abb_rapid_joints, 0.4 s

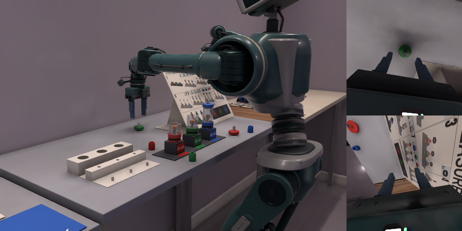R joints 92 65 -73 107 -83 108 133, 420 -320 217, 0 0 -100, 100 1 0, 54. L joints 90 5 -100 48 -83 83 -137, 593 50 74, 0 0 -100, 0 -100 0, 61. Torso joints 405. Base. Camera -427 1144 406, 59 -78 -22, -80 -60 0
T_ROB_R: MoveAbsJ [92.1,64.5,-73.2,106.8,-83.5,108.0,133.0], vmax, fine, tool0;
T_ROB_R: g_MoveTo 54.0;
T_ROB_L: MoveAbsJ [90.3,5.1,-100.4,48.2,-82.8,82.6,-137.5], vmax, fine, tool0;
T_ROB_L: g_MoveTo 61.5;
Set_torso [405.4];
Set_base [0.0,0.0,0.0];

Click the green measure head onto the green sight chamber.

T_ROB_L: MoveAbsJ [89.4,4.5,-100.7,47.4,-83.2,81.6,-137.7], vmax, fine, tool0;
